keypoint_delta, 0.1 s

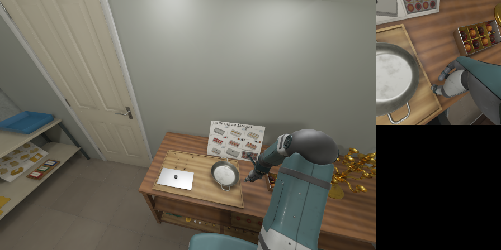R 371 779 400, -59 80 -13, 78 60 18, 0, tips 16 44 123, 17 67 107, 6 40 64. Base. Camera 890, 0 63 78, 100 0 0

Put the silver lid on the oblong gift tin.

R429499513502500495502500496t500500500i500500500m500500501 B500500500
